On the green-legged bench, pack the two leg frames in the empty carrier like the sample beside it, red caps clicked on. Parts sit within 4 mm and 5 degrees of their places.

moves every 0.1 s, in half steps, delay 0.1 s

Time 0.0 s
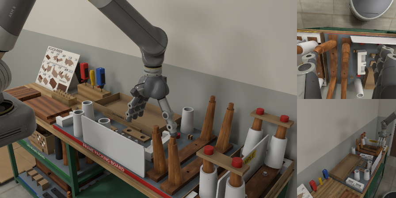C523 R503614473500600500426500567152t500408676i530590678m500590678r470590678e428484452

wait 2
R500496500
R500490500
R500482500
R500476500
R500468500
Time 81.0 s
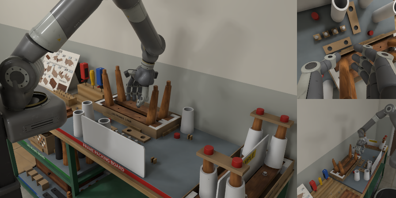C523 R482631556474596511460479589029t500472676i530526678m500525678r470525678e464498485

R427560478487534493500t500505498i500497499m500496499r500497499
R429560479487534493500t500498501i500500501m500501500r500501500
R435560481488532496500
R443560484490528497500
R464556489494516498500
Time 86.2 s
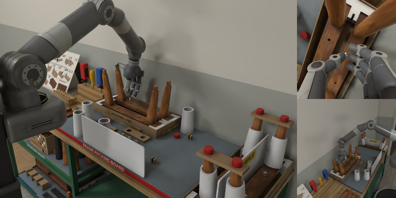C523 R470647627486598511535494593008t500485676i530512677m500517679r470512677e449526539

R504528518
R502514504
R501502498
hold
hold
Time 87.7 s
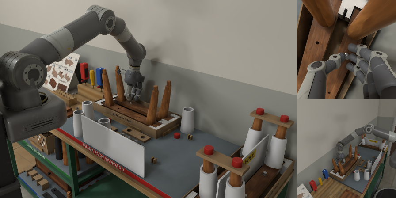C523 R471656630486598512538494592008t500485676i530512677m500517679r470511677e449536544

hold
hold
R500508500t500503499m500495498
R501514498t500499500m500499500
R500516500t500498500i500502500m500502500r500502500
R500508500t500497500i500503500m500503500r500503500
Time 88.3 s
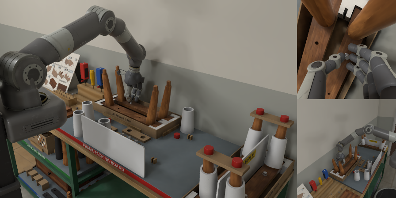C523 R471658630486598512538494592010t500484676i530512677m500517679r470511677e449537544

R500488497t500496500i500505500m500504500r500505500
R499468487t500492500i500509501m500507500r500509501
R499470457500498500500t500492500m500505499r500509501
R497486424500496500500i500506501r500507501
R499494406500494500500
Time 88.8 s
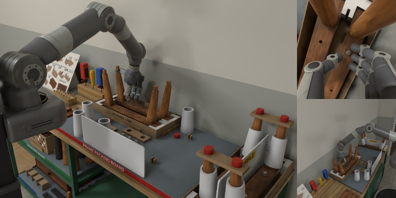C523 R471654626487598512537494593024t500477676i530521677m500524679r470520677e450531541

R498494400500494500500
R494494398499494502500r500501500
R494494398499494502500m500499500
R497494397499494502500
R497494397499494502500
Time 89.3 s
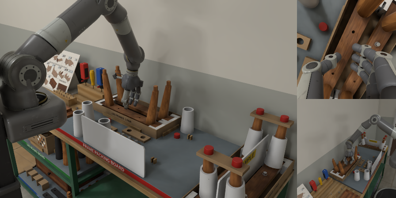C523 R470653596486598512532493595027t500474676i530523678m500524678r470523678e455511523

R496494399497494500500
R496494399497494500500
R496494399499494502500
R497494397499494502500
R497494397499494502500
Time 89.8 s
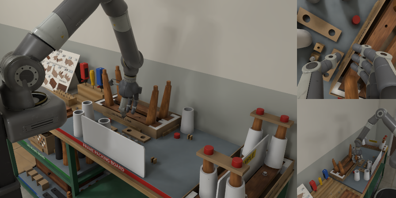C523 R469651568485598511526493596027t500474676i530523678m500524678r470524678e457501507

R498496400497494500500
R496502409497496500500
R496510423499496502500
R498524452
R500532480
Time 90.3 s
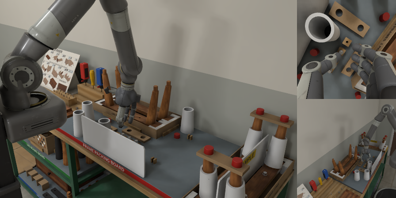C523 R468651544484598510522493597027t500474676i530523678m500524678r470524678e458496495

R501524496
hold
hold
R500500500
hold
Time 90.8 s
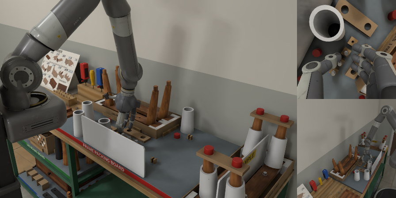C523 R468656542484598510522494597027t500474676i530523678m500524678r470524678e461499496

R500514500
R500526500501498498500
R502530501i500501500
R502528501
R500524500
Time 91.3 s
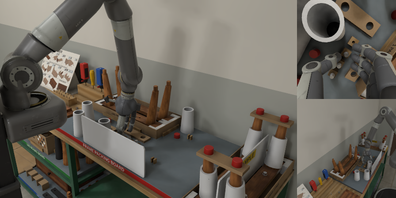C523 R468661542485598510521493598027t500474676i530523678m500524678r470524678e464502498

R500518500
R500510500
hold
hold
Rt500504500i500497500m500496500r500496500
Rt500511500i500489500m500489500r500489500
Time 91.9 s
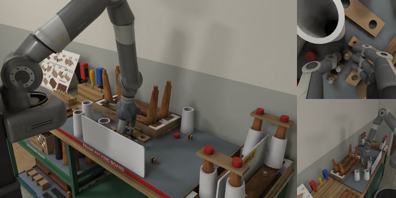C523 R468665542485598510521493598026t500474676i530524678m500524678r470523678e466505500

Rt500503499i500499500m500499500r500499500
Rt500502500i500499500m500498500r500498500
Rt500505500i500495500m500495500r500496500
Rt500504500i500496500m500495500r500495500
Rt500505500i500495500m500496500r500496500
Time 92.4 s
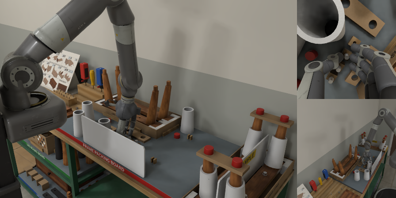C523 R468665542485598510521493598014t500480676i530518678m500517678r470517678e466505500

Rt500501499i500501500m500498499r500500499
Rt500504498i500499499m500496498r500500499
Rt500506497i500498499m500494498r500498499
Rt500504499i500499500m500496499r500499500
hold
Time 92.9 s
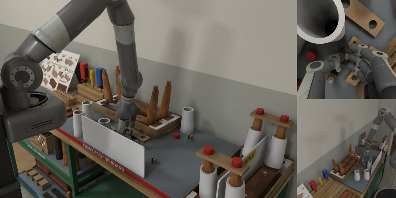C523 R468665542485598510521493598010t500483675i530514677m500516678r470513677e466505500

R500496500m500495498
R500482500i500499500
R499466504t500504499r500499500
R495460521t500505498m500494498
R491460543i500499499r500498500
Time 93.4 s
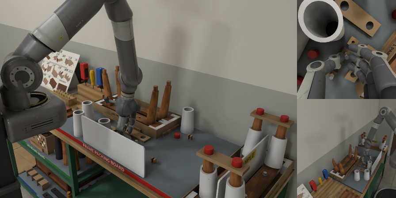C523 R468658544485598510521493598009t500484675i530513677m500516678r470513677e462501498

R488468572t500506498i500498499m500493498
R483474593t500505498m500497499r500498499
R480478604
R480478606t500497502i500502501m500503501r500502501
R480478606t500499501i500501501m500501501r500501501
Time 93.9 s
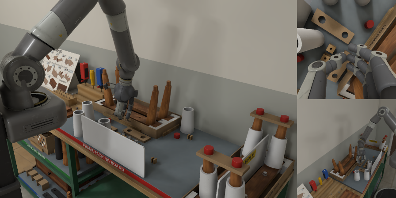C523 R463651569485598510521494598000t500489674i530512677m500511677r470511677e455501510

R480476606t500502500i500499500m500499500r500499500
R479476605t500497502i500500501m500501501r500501501
R480478604
R482478605
R483480589t500498500
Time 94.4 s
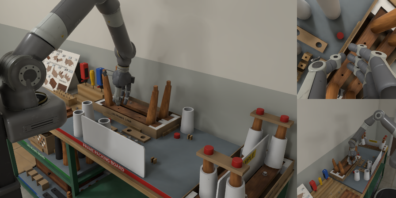C523 R458645595484598509521494598003t500486676i530513678m500512678r470512678e449505522

R490490545
R499498509
hold
hold
R500500500
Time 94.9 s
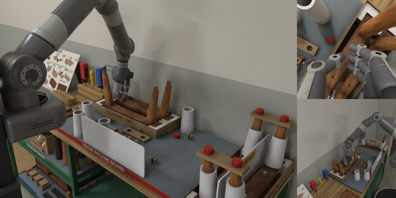C523 R456643604485598510521493598004t500485676i530513678m500512678r470513678e447508527

hold
hold
R500500500
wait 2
R503496485t500496500i500504500m500505500r500505500
R509494467t500489500i500511500m500512500r500511500
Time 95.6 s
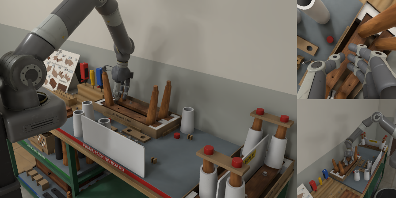C523 R456643604485598510521493598005t500485676i530513678m500513678r470513678e447507526

R517498441
R524506419m500507500r500507500
R527510407
R528512399
R530512396
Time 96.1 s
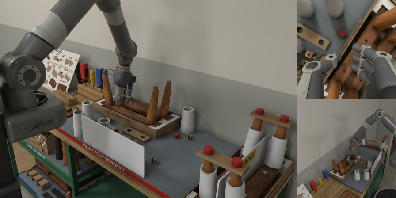C523 R461644586485598510521493598026t500474676i530524678m500524678r470524678e450502517

R530512396
R529510398
R529510398
R529512398
R529514398
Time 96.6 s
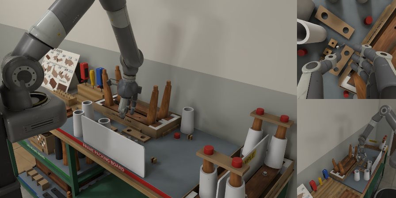C523 R470647555485598511521493598027t500474676i530524678m500524678r470524678e457496498

R527516407
R524522419
R514532449
R505536479
R501524496
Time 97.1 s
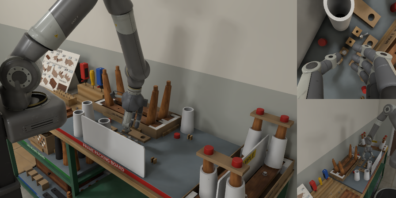C523 R476654534484598511521493598027t500474676i530524678m500524678r470524678e464499490

hold
R500500500
hold
R502502501
R502512501499502502500
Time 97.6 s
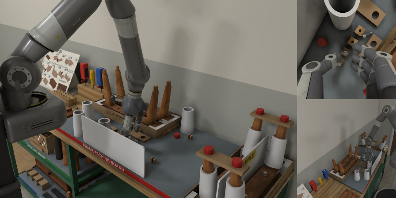C523 R476656534485598510521493598027t500474676i530524678m500524678r470524678e464499490

R500524500
R500530500
R500530500
R500524500
R500518500
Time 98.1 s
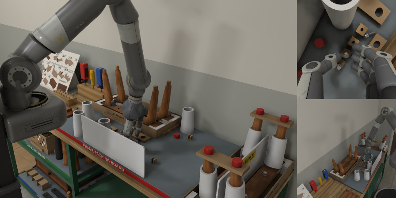C523 R477663534484598510522494597027t500474676i530524678m500524678r470524678e468505493

R500510500
hold
hold
Rt500504500i500495500m500496500r500495500
Rt500511500i500489500m500489500r500489500
Rt500503499i500498499m500498499r500498499
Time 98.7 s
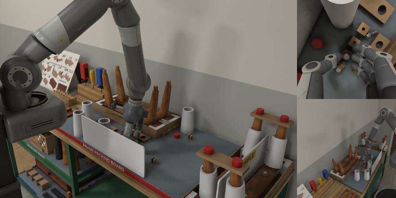C523 R477665534484598510522494597023t500476676i530522678m500522678r470522678e469506494

Rt500502500i500497500m500498500r500497500
Rt500502500i500499500m500499500
Rt500503500i500497500m500497500r500497500
Rt500502500i500497500m500497500r500497500
Ri500499500m500499500r500499500
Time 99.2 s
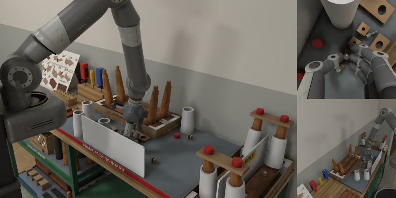C523 R477665534484598510522494597013t500481676i530517678m500517678r470517678e469506494

Rt500503499i500498499m500498499r500498499
Rt500504499
Ri500498499m500497499r500498499
hold
R500496500t500503499
R500482500r500499500
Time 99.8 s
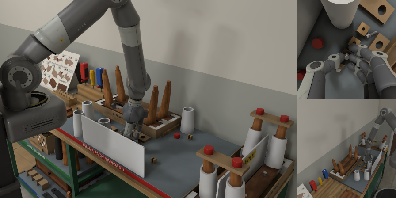C523 R477665534484598510522494597011t500483675i530513677m500517678r470514677e469506494

R499468502t500503499i500499500m500496499
R494460518t500504499i500498500r500499500
R489462539t500505499m500495499r500498500
R481470568t500506498i500498500
R475476590m500494498r500498499
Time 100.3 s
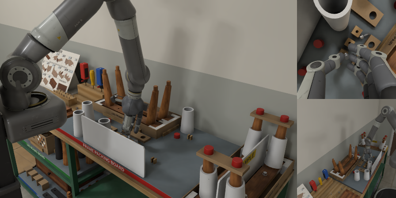C523 R475656539484598510522494597009t500484675i530512677m500517678r470512677e464500493

R472480601i500498500m500493498
R472480601r500498500
R472480601
R474478602
R471480602m500492498
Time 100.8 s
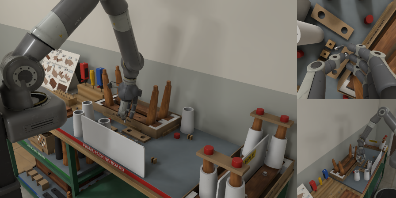C523 R467650568484598509522494597009t500485675i530510677m500517679r470510677e455501511

R471480602
R472480601
R472480601
R472480601501498498500t500504499
R475482597m500493497
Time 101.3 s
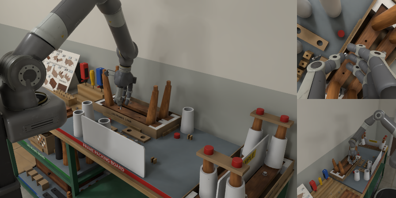C523 R460645594484598509522494597008t500485675i530510677m500516679r470509677e449506522

R479502581
R485524558t500504499m500494498r500501500
R492538531i500501500
R499540509t500503499m500495498
R500526497
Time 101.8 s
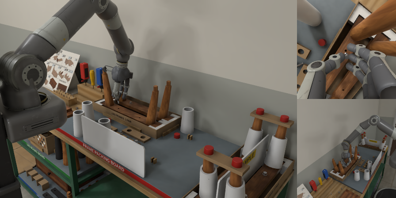C523 R455649613484598509521495598009t500484676i530510677m500516679r470510677e446517535

hold
Rm500494498
hold
R500500500
hold
R500502500
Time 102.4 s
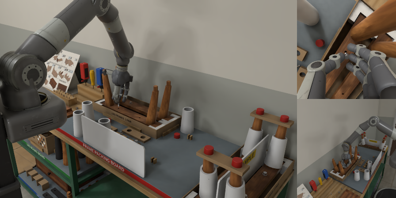C523 R455651613485598510521494598009t500484676i530510677m500516679r470510677e446517535

R500508500
R500516500
R500516500
R500514500
R500512500
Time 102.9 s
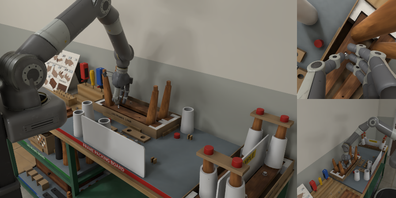C523 R455654613484598510521494598009t500484676i530510677m500516679r470510677e447519536

R500512500
hold
R500502500
hold
hold
R500506500t500501499m500497499
